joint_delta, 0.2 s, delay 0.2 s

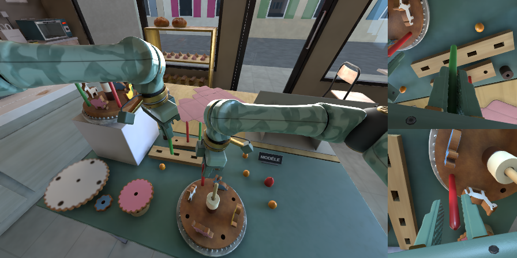R joints 96 26 -90 112 117 -97 22, 421 -38 144, -1 15 -99, -100 -6 0, 25. L joints 119 29 -99 105 131 -94 56, 479 79 248, 10 -11 -99, 72 70 0, 11. Torso joints 292. Base. Head 0 41. Camera 169 0 535, 75 0 -66, 0 -100 0

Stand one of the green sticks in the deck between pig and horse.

R583508513481595473541500 L541479507663497546619497 B500500500
